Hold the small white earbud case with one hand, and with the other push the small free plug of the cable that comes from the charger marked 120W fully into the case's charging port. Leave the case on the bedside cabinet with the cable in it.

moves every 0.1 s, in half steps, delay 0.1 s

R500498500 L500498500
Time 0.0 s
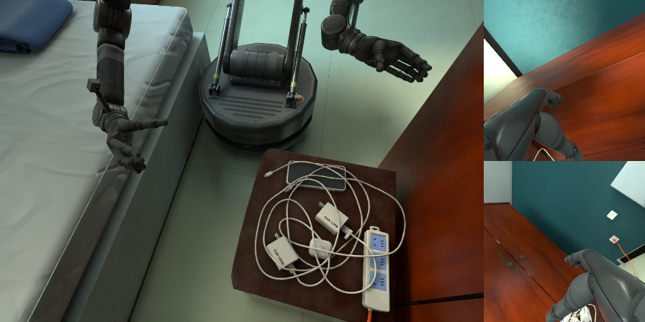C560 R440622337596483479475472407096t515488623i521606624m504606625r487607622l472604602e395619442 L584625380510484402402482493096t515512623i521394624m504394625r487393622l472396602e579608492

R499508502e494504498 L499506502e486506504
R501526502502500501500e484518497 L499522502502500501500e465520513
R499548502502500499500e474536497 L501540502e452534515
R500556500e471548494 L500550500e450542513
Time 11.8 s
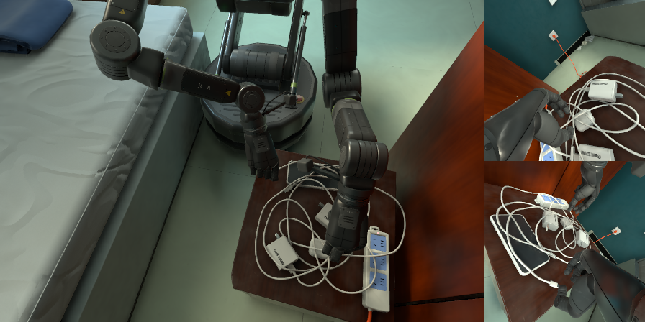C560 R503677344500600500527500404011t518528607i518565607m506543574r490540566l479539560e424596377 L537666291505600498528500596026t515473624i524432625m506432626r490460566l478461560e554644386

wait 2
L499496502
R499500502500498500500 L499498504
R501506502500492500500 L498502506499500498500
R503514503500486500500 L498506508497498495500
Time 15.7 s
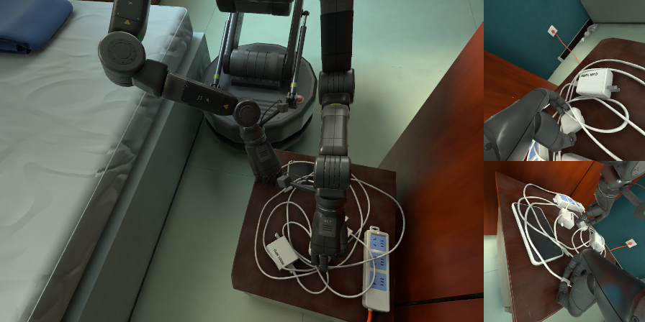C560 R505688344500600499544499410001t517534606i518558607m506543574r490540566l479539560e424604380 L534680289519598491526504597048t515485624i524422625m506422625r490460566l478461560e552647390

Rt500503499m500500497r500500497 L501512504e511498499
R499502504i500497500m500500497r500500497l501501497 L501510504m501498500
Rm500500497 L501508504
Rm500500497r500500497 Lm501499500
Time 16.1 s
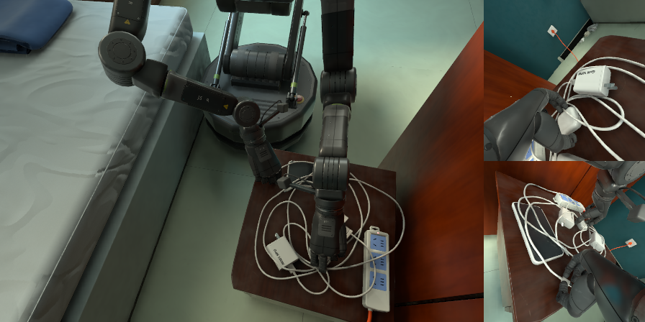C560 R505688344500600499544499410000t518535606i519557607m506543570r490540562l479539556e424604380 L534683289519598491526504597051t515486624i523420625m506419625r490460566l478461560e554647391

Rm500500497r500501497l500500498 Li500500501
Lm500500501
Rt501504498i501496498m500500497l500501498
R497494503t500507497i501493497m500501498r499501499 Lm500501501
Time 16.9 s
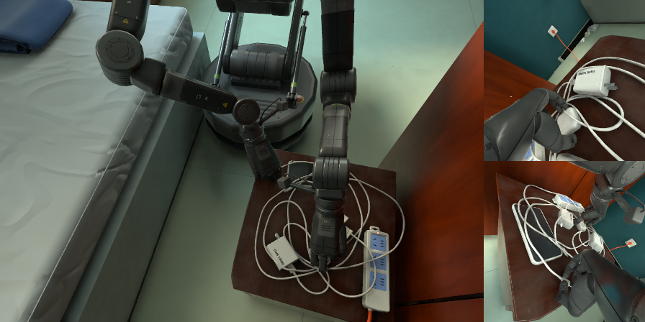C560 R504686345500600500544500410000t518536606i518557608m506544564r490541557l479541552e423603379 L534683289519598490526505597051t515486624i523421626m506420625r490460566l478461560e554647391

R499492502r500501499l500500499
hold
hold
Lm500501500
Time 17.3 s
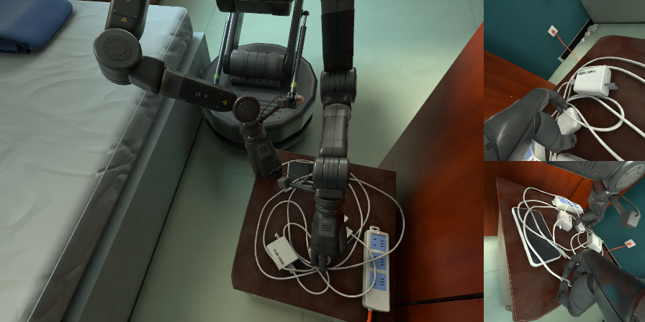C560 R505684345500600500544500410000t518536606i520556608m506545563r490542556l478542551e423602379 L534683289519598490526505597051t515486624i524421625m507420626r490460566l478461560e554647391

hold
R500496500t501508496i501491494
R500480500t502513493i502486491
R499468502t502515492i502485490 Li500499501
R498474501e497480495 Li500498501m500502500
R499490502i504484489r500501500
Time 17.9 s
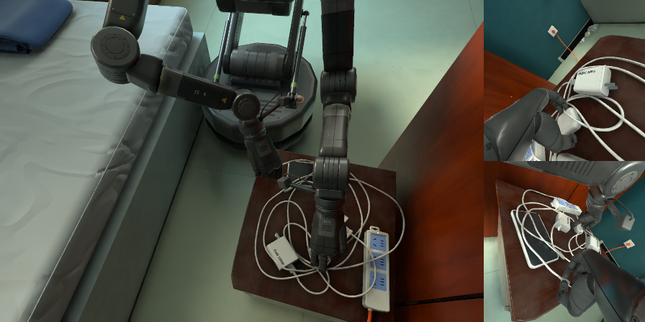C560 R505681345500600500544500410000t518537606i518556608m506545563r490542556l478542551e422600379 L534683289519598490526505597051t515486624i524421625m507420625r490460566l478461560e554647391

hold
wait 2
Lm500502500
Lt500495500i500505500m500506500
Lm500505500
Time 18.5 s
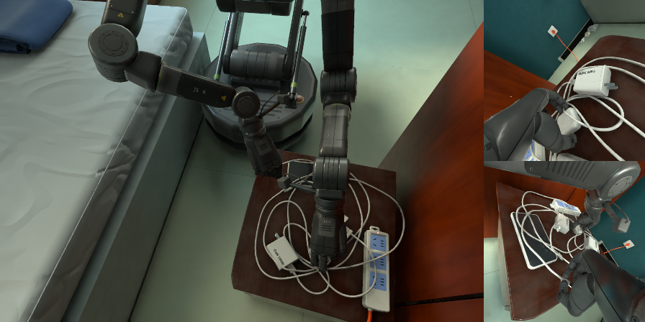C560 R505680345500600500544500410000t518537606i518556608m506545563r490543556l478542551e422599378 L534683289519598490526505597051t515486624i524420626m506420625r490460566l478461560e554647391

Li500506499m500505500
Lt500501500i500507499m500505500
Lm500505500
Li500505500m500505500
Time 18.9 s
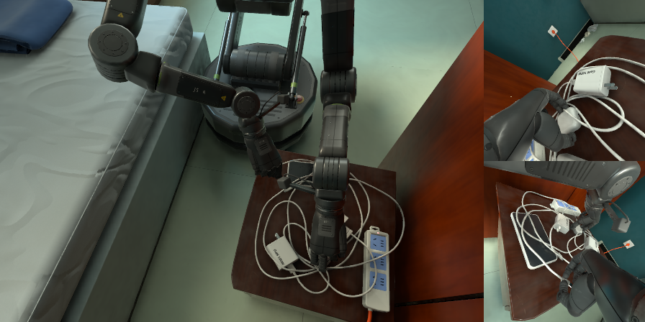C560 R505680345500600500544500410000t518537606i518556608m506545563r490543556l478542551e422599378 L534683289519598490526505597045t514484624i524425625m506423625r490460566l478461560e554647391

Li500505500m500505500
Lt501500500i500505500m500505500
Li499501500m500505500
Lm500506500
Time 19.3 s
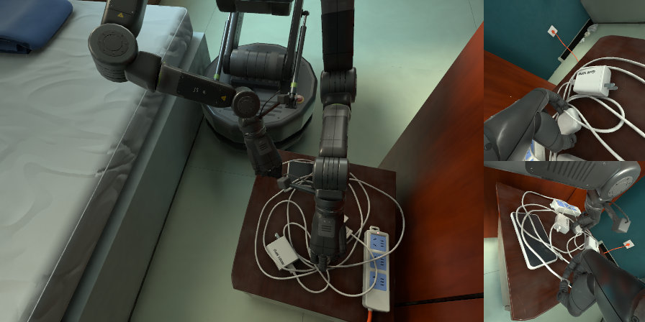C560 R505680345500600500544500410000t518537606i518556608m506545563r490543556l478542551e422599378 L534683289519598490526505597044t514486624i524429626m506426626r490460566l478461560e554647391

hold
Lm500503500
Lt502485498i499508498m500507497r500500499l501500499
Lt503471494i499515496m500514495r500500497l501500497
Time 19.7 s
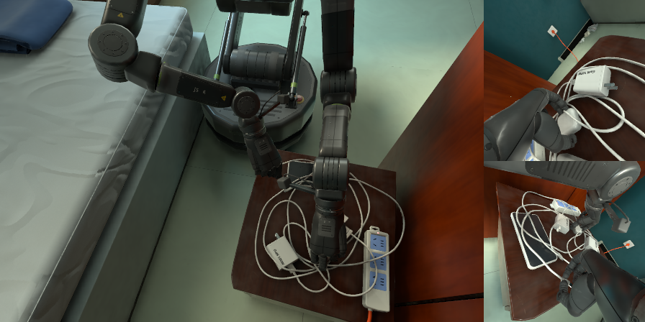C560 R505680345500600500544500410000t518537606i518556608m506545563r490543556l478542551e422599378 L534683289519598490526505597043t514486624i523429626m506427626r490460566l478461560e554647391

Lt504460488i498520494m499519492
Lr500500497
Li498520494r500500497l500500498
Lt504461488m500518494l500500498
Li498521494m500519494r500500497l501499498
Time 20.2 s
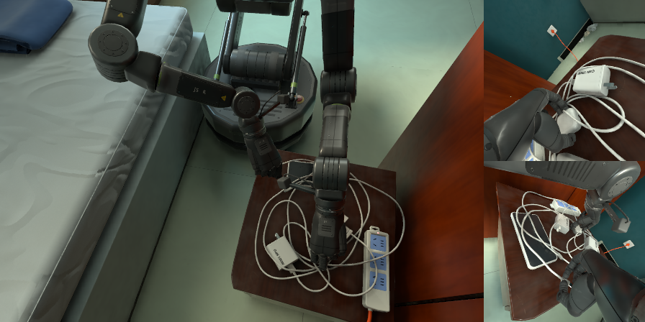C560 R505680345500600500544500410000t518537606i518556608m506545563r490543556l478542551e422599378 L534683289519598491526504597038t514484624i524431625m506430625r490460562l479460556e554647391

Rt501514493i504484488 Lt504460487i497521494m500519493r500500497l501499498
hold
R499490502 L499502504t505459487i497522494m499520493r500499497l500500498
R499478502 L501496504
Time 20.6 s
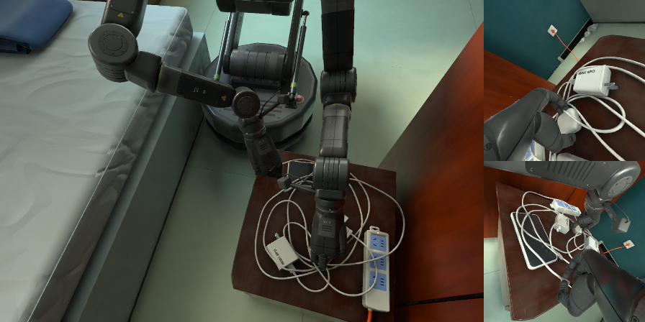C560 R505680345500600500544500410000t518537606i518556608m506545563r490543556l478542551e422599378 L534683289519598491526504597038t514484624i524432625m507430625r490460559l479459554e554647391

R498462499501500498500 L501482504
R499446498501502496500 L499464504t505458486i496523492m499522491r499499499l500499499
R496442493502504492500e483468495 L498450501501498502500
R498452485504508485500e477480500 L498448501503496505500
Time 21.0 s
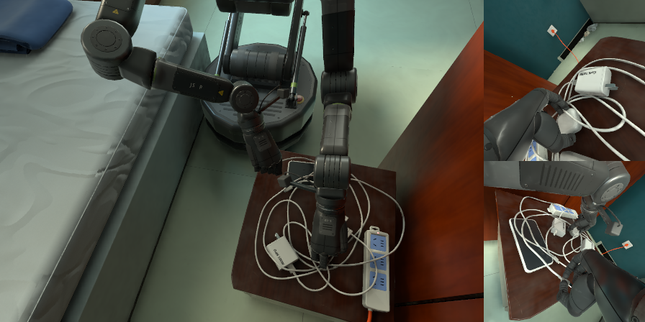C560 R504673344501600500543500410000t518537606i518556608m506545563r490543556l478542551e420595378 L534679289519598491526504597038t514484624i525432626m507430626r490459557l479459552e554647391

R495468476509514478500e471500506 L495456503507494512500t505457486r500499499l500499499
R492478469510516472500e466514511 L493466504509492519500
R492486469511516468500e465522513 L490480507512490524500
R492488469511518468500e468526516 L490488507513488527500
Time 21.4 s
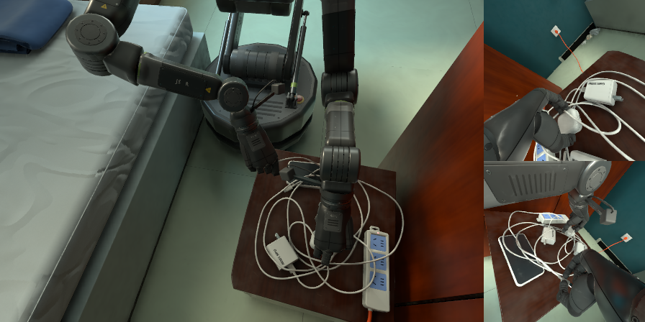C560 R504665339516599504535498406000t518537606i518556608m506545563r490543556l478542551e414593379 L533671290511599496521501598038t513485624i525433626m508431626r490458556l478458551e553645388

R493486467511518468500i504483487e473524515 L490490507514486529500e495490488
R493486467510518467500e477524516 L490492507514486529500e508490488
R492488469510518467500 L491494508514488529500e512492489
R492488469511518468500 L490492507514488529500
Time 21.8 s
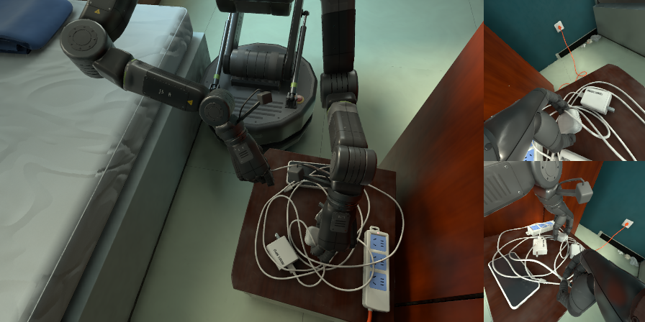C560 R504662332540591508522499403000t518537606i519556608m506545563r490543556l478542551e408598382 L530669292490599507512494599038t513484624i525433626m508431626r490458556l478458551e553644385

R492488469511518468500 L490490507514486531500
R493488467511518468500 L489492509514486531500
R492488469511518468500 L489494509514488529500e509496496
R492488469510518467500 L489494509514488529500e516494496
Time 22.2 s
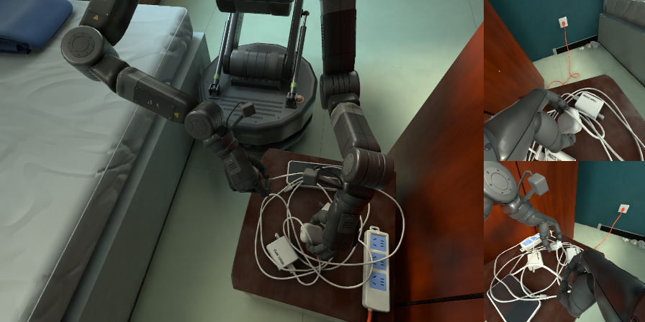C560 R503660325561578508510503401000t518537606i519556608m506545563r490543556l478542551e405603385 L527668294467593516505485599038t513484624i525433626m508430626r490458556l478458551e552644384

R494490469510520467500 L491494510514486529500
R494488469511520468500 L489494509514488529500
R494488471511518468500t501513494i504483486 L489494509514488529500
R496488470510518467500 L489494509512488529500e505502504
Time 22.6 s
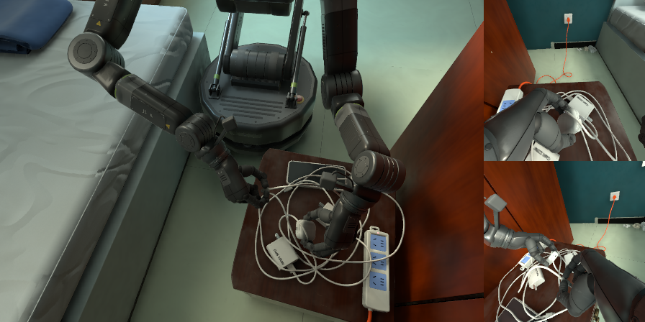C560 R502657318579561504497510401000t518537606i519556608m506545563r490543556l478542551e404610388 L524667296446581522500474597038t513484624i525433626m508430626r490458556l478458551e553643384

R496490472510518467500 L488496511512486529500e513504506
R496488472511518470500 L491494510514486529500
R496488470511518470500 L489494509514488529500
R498488470511518468500 L486494511514488529500e502504507
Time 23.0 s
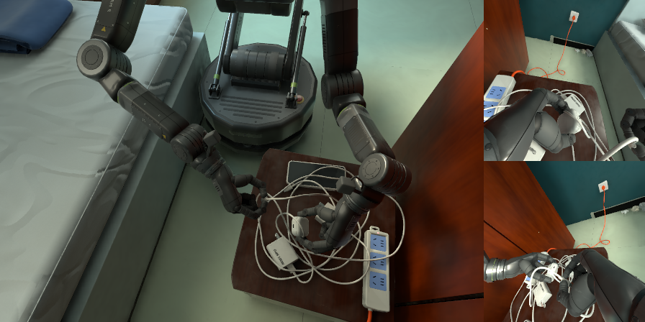C560 R501654311591541496488519403000t518537606i519556608m506545563r490543556l478542551e405615390 L521666297428566523497464593038t513484624i525433626m508430626r490458556l478458551e554644386

R496490472510518467500 L486496511514488529500e507506510
R498490472510518467500 L488496511514486529500e505506512
R498488472511518468500 L486496511512488529500e504506514
R498486472511518468500 L486494511511488528500e502506513
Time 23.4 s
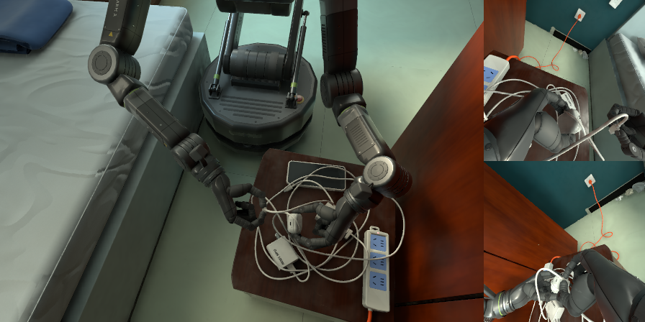C560 R501652304597519486481530407000t518537606i519556608m506545563r490543556l478542551e409620392 L518664300414546522498453588038t513484624i525433626m508430626r490458556l478458551e554646388

R505492474510518472500 L491496510510490524500e499506512
R521496477509516476500 L492496506508492517500e500504506
R539500482505510483500 L494498505505496510500e503502503
R550504487503506490500
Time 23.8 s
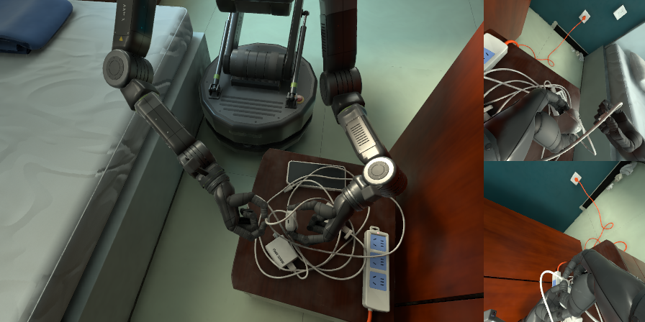C560 R503650297597499475478541412000t518537606i519556608m506545563r490543556l478542551e417625393 L516663301406529518500446584038t513484624i525433626m508430626r490458556l478458551e555647391

R550506494
R535504500
R518500501
hold
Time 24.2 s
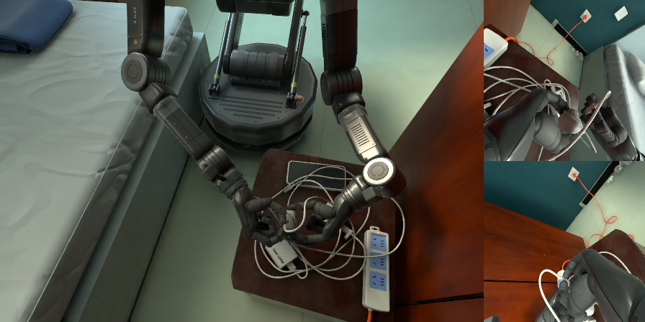C560 R512651294596495473477543413000t518537606i519556608m506545563r490543556l478542551e428626391 L516664301405527518500445584038t513484624i525433626m508430626r490458556l478458551e555647392

hold
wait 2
L499496502
hold
R500496506
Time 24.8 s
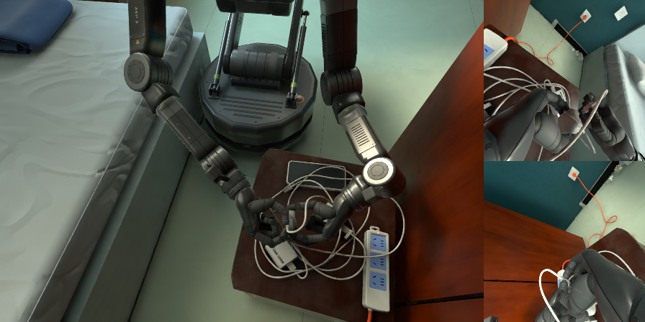C560 R513652294596496473477543413000t518537606i519556608m506545563r490543556l478542551e429626391 L515663301405527518501445584038t513484624i525433626m508430626r490458556l478458551e555647392

R500494506t500513495i504483485
hold
hold
hold
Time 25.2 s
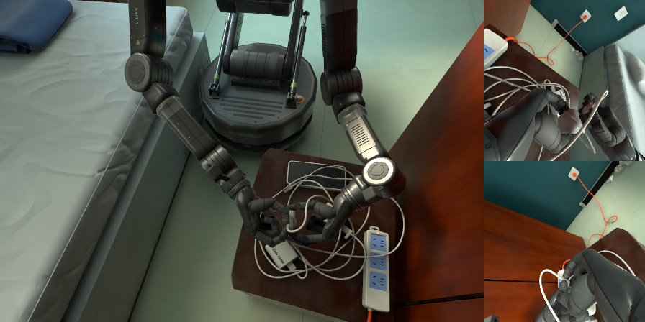C560 R513651294596496472477543413000t518537606i519556608m506545563r490543556l478542551e429626391 L515663301405527518501445584038t513484624i525433626m508430626r490458556l478458551e555647392

R500500508 L498496501503502503500
R499502512 L498496501505504506500
R498502514 L499498502507504506500
R497500512 L499498502507504506500
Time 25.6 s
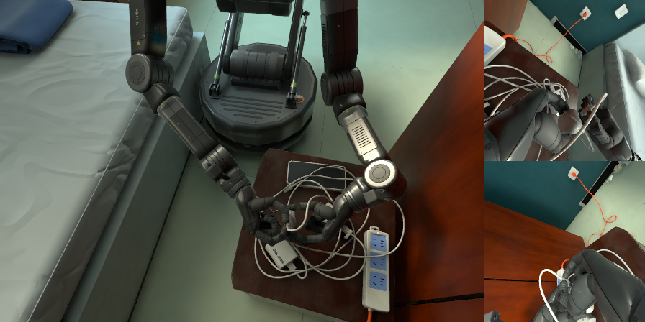C560 R513652295596496473477544413000t518537606i519556608m506545563r490543556l478542551e429627392 L515663301405524521503443582038t513484624i525433626m508430626r490458556l478458551e555647391

hold
R498498506t501516490i503484489
hold
hold
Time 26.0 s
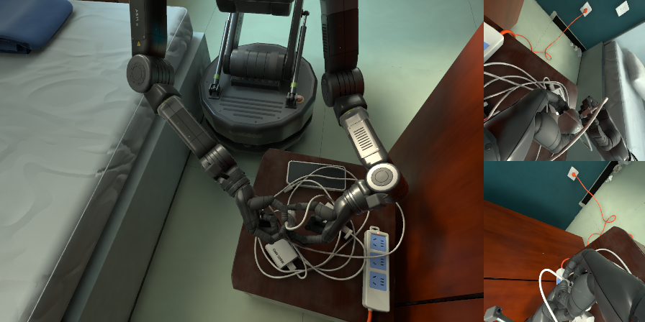C560 R513653296596496472477543413000t518537606i519556608m506545563r490543556l478542551e428629394 L515663301405521523506441581038t513484624i525433626m508430626r490458556l478458551e555646389

hold
R503494505496500501500
R505492506493500502500
hold
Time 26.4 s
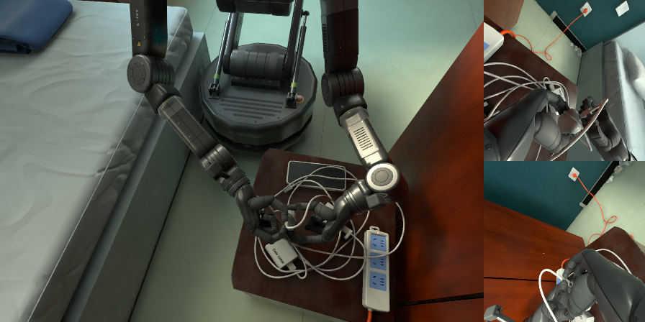C560 R513653296596496473477542412000t518537606i519556609m506545563r490543556l478542551e428629394 L515663301405522522506441581038t513484624i525433626m508430626r490458556l478458551e555646389

hold
R501498504
hold
R499500504
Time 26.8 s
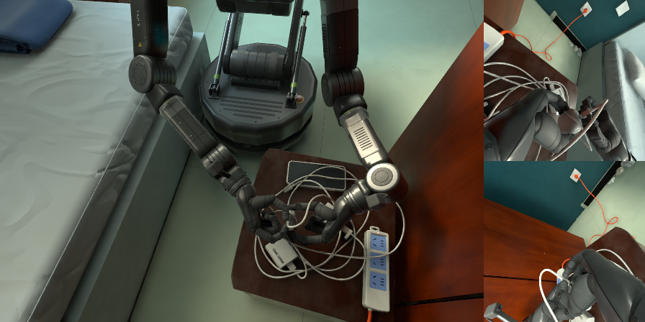C560 R513653297596496473477541412000t518537606i519556609m506545563r490543556l478542551e429630394 L515663301405522523506441581038t513484624i525433626m508430626r490458556l478458551e555646389

R498500506
R498500506
hold
hold
R500500506 L498496501499504502500
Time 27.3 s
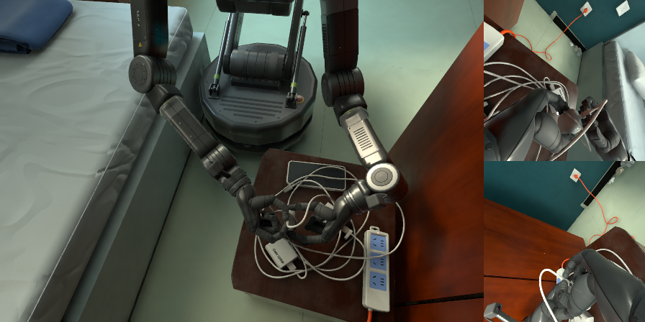C560 R513653297596496473477541412000t518537606i519556609m506545563r490543556l478542551e429630394 L515664301405522523506441581038t513484624i525433626m508430626r490458556l478458551e555646389

R500502506 L498496499501510504500
R502504507 L499498498504518509500
R502504509 L499498496507524512500
R502506509 L500494500507510504500
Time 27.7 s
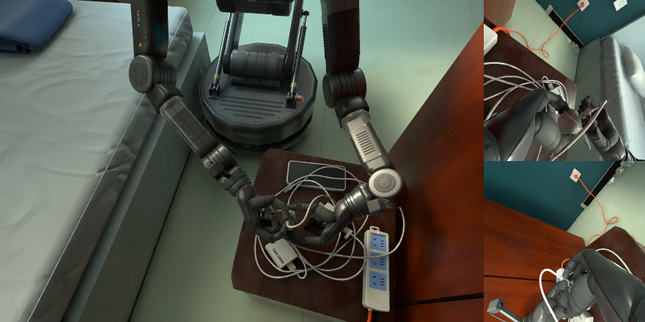C560 R513654297596496473477540412000t518537606i519556608m506545563r490543556l478542551e429630394 L515664301406518530514440579038t512484624i525433626m508430626r490458556l478458551e556644385

R502506509 L499490504506490495500
R501506511 L500490506505484491500
R500508513 L499490504502488492500
L498490501503496497500
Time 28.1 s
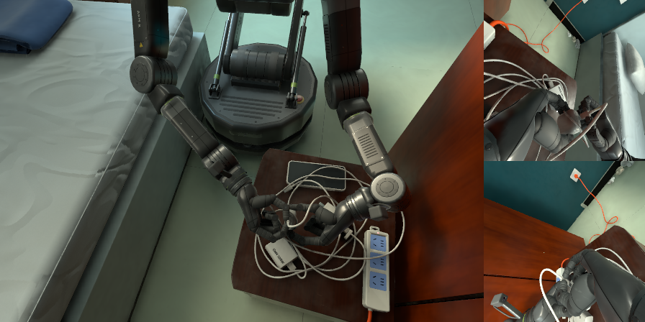C560 R514654298596496473477540411000t519537606i519556609m506545563r490543556l478542551e429631395 L515664302406518530512436576038t510484624i525433626m508430626r490458556l478458551e556643385

R499510510 L498492499504502501500
R501510511 L499490498505504504500
R500514513 L498490499504502501500
R502512513 L498488499502500501500
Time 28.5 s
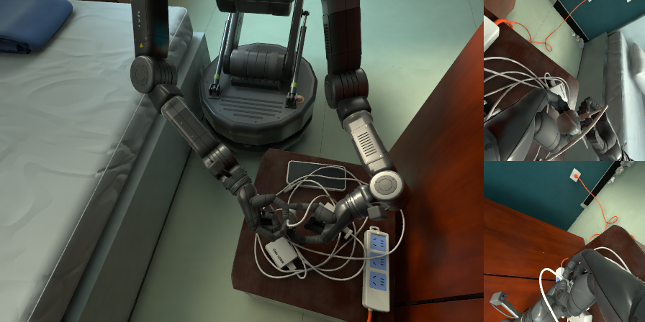C560 R514655298596495473477540411000t520537606i519556608m506545563r490543556l478542551e429631396 L515664302406517530511433574037t508484624i525433626m508430626r490458556l478458551e556643385

R500512513
R500512513
hold
hold
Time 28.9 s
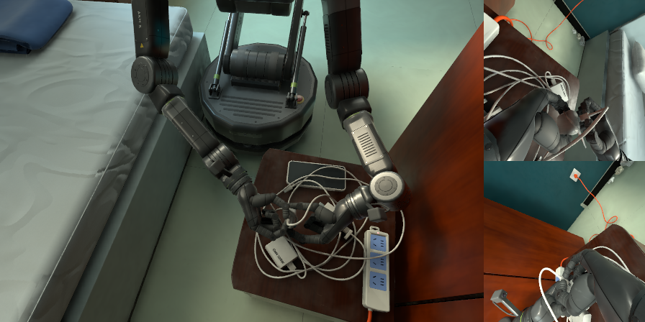C560 R514655299596495473477540411000t520537606i519556608m506545563r490543556l478542551e429632396 L515664303406517531511432573037t506483624i525433626m508429626r490458556l478458551e557643385

R502510509 L499486496
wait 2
R500506508 L499486498497494497500
R500502506 L499486498493488494500
R500502506 L498486499492486493500
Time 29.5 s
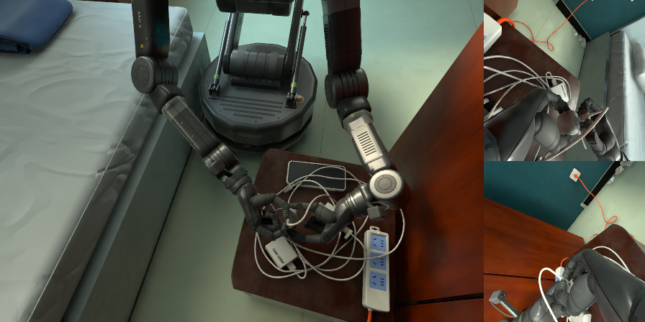C560 R514655299596495473477540411000t520537606i519556608m506545563r490543556l478542551e429632396 L515664302406519528508433574037t506483624i525433626m508429626r490458556l478458551e557644386

R500502506 L500486500494484492500
L500488500495484490500
L499488502496486491500
R500506508 L499490502498486491500
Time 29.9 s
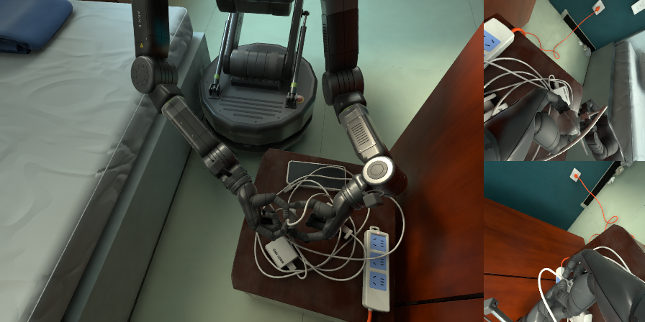C560 R514654298596495473477540411000t520537606i519556609m506545563r490543556l478542551e429632396 L516664302405527517496436576037t507483624i525433626m508429626r490458556l478458551e556647391

R500508508 L499490502500488494500
R500510508 L498492499500496500500
R500510508 L497492497501506504500
R500510508 L497490495502510507500
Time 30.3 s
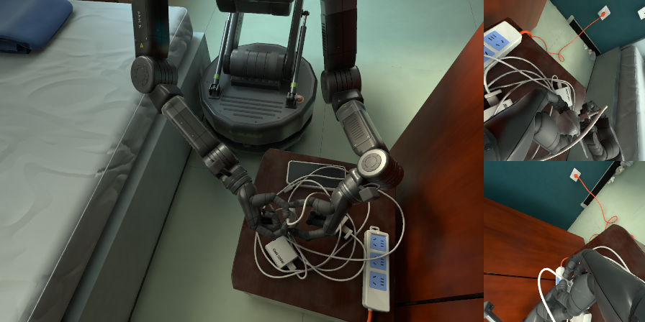C560 R514655299596495473477540411000t520537606i519556609m506545563r490543556l478542551e429632396 L516664303405529513490435576037t507483624i525433626m508429626r490458556l478458551e556649394

R501510511 L499490496503510505500
hold
R502510509 L499488496499502502500
hold
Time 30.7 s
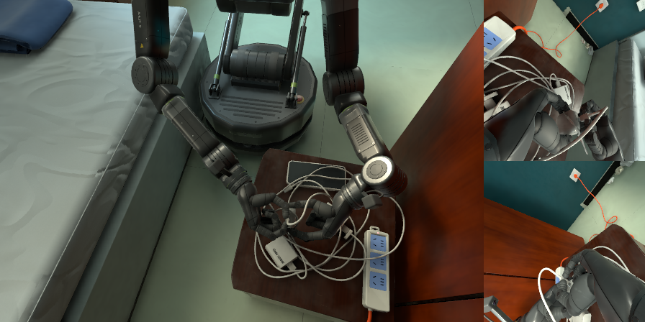C560 R514655299596495473477540411000t520537606i519556609m506545563r490543556l478542551e429632396 L516664303405526519496433574037t506483624i525433626m508429626r490458556l478458551e556647391

hold
L499486498499494498500
R502508509 L500486500497488495500
L498486499495486494500
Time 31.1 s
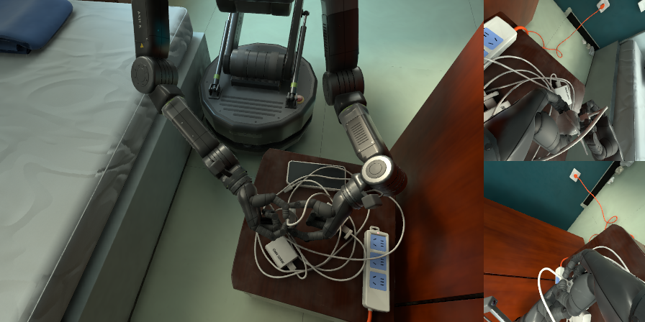C560 R514655299596495473477540411000t520537606i519556609m506545563r490543556l478542551e429632396 L516664303405528517494433574037t506483624i525433626m508429626r490458556l478458551e556647391

L498486499495488494500
L498486499497488495500
L498486499497488497500
R500510508 L499488498498498501500
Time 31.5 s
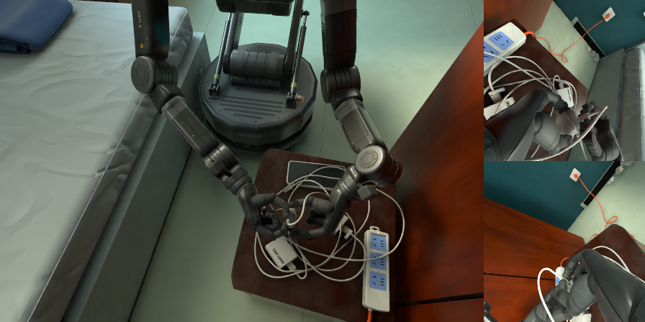C560 R514655299596495473477540411000t521537606i519556609m506545563r490543556l478542551e429632396 L516664303406532508484435574037t506483624i525433626m508429626r490458556l478458551e556649395

L499490496499506504500
L500488494499506504500
hold
hold
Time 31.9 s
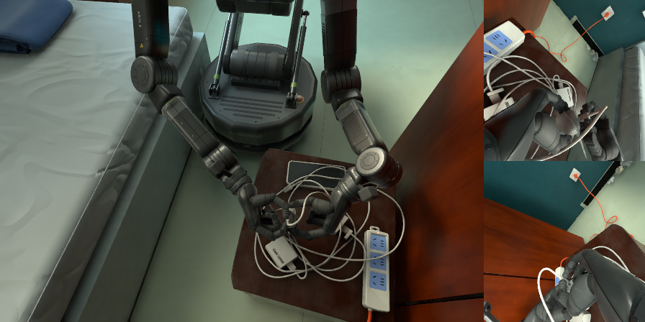C560 R514655299596495473477540411000t521537606i519556609m506545563r490543556l478542551e429632396 L516664303405531510487434574037t506483624i525433626m508429626r490458556l478458551e556649395

hold
R501504504 L497488495495500503500
R499500502 L497488495491502504500
R500496500 L499490496491502504500
R500494500 L499492498491502504500
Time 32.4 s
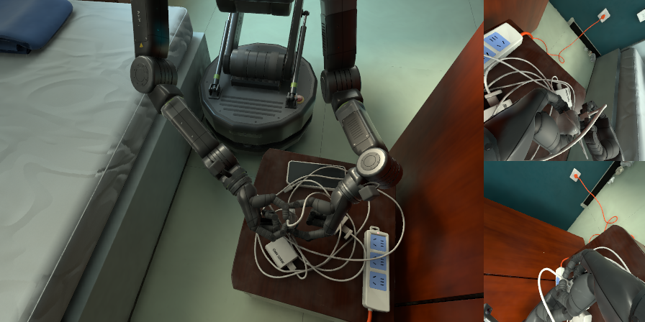C560 R514655298596496473477540411000t521537606i519556609m506545563r490543556l478542551e429631395 L516664302405530510489437577037t508484624i525433626m508429626r490458556l478458551e556649395

R501492498 L498494499491502502500
R499492498 L498496499491502502500
R498490499 L499498502493502502500
R498490499
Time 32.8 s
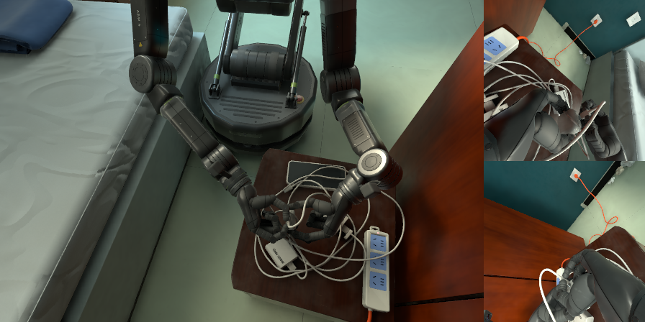C560 R514653297596496473477541412000t520537606i519556609m506545563r490543556l478542551e429630394 L516663301405528510491442581038t511484624i525433626m508430626r490458556l478458551e555649395

L499500502498500499500
hold
hold
hold
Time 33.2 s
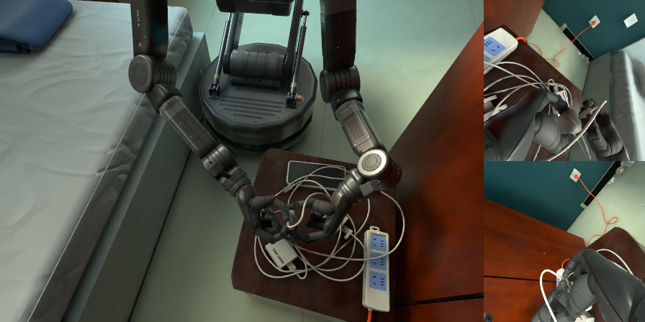C560 R513653296596496473477541412000t520537606i519556609m506545563r490543556l478542551e429630394 L515663301405528510491443581038t511484624i525433626m509430626r490458556l478458551e555649395

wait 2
R501494504 L501496502505502497500
R500494506 L501496504509504496500
R500496506 L499494502509504498500
L498496501508502500500
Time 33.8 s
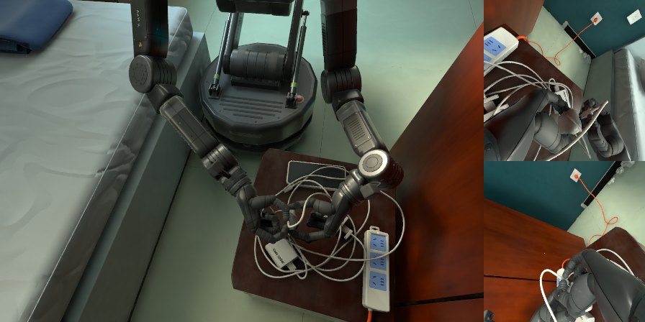C560 R514653297596496473477541412000t520537606i519556609m506545563r490543556l478542551e429630394 L516663302405529512491440580038t511484624i525433626m509430626r490458556l478458551e556649394

L499494502506502500500
R501496504
L499496502
hold
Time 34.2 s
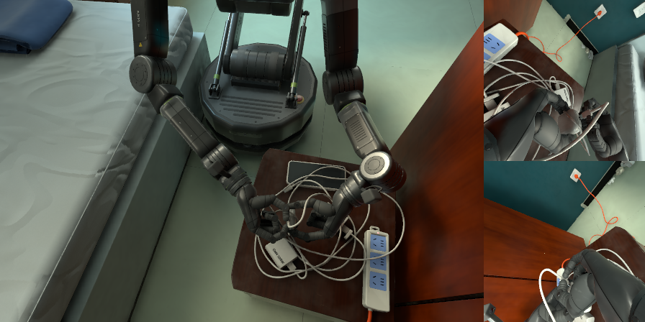C560 R514653297596496473477541412000t520537606i519556609m506545563r490543556l478542551e429630395 L516663302405529515493436577038t511484624i525433626m509430626r490458556l478458551e556648392

hold
R499496504
R498498506
R498500506
R500500506
R500500506
